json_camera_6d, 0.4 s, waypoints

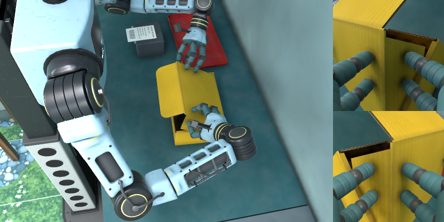R 95 22 1049, -43 -27 86, 32 -94 -13, 28, tips 19 -23 130, 19 22 130, -19 22 130, -19 -21 130. L 73 -152 1169, -26 96 4, -46 -16 87, 34, tips 18 25 131, 19 -25 132, -19 -26 131, -19 24 131. Base. Camera 1022, -1 -56 -83
{"right": {"position": [0.095, 0.022, 1.049], "rotation": [-0.846, -0.219, -0.486, 0.319, -0.938, -0.133], "gripper": 0.028, "thumb": [0.019, -0.023, 0.130], "index": [0.019, 0.022, 0.130], "middle": [-0.019, 0.022, 0.130], "ring": [-0.019, -0.021, 0.130]}, "left": {"position": [0.073, -0.152, 1.169], "rotation": [-0.848, -0.213, -0.485, -0.460, -0.159, 0.874], "gripper": 0.034, "thumb": [0.018, 0.025, 0.131], "index": [0.019, -0.025, 0.132], "middle": [-0.019, -0.026, 0.131], "ring": [-0.019, 0.024, 0.131]}, "base": [0.000, 0.000, 0.000]}

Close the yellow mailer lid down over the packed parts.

{"right": {"position": [0.093, 0.022, 1.047], "rotation": [-0.848, -0.224, -0.480, 0.322, -0.937, -0.131], "gripper": 0.044, "thumb": [0.019, -0.031, 0.131], "index": [0.019, 0.033, 0.132], "middle": [-0.019, 0.033, 0.132], "ring": [-0.019, -0.031, 0.131]}, "left": {"position": [0.072, -0.152, 1.169], "rotation": [-0.847, -0.218, -0.484, -0.458, -0.162, 0.874], "gripper": 0.034, "thumb": [0.018, 0.026, 0.131], "index": [0.019, -0.025, 0.131], "middle": [-0.019, -0.025, 0.131], "ring": [-0.019, 0.026, 0.131]}, "base": [0.000, 0.000, 0.000]}
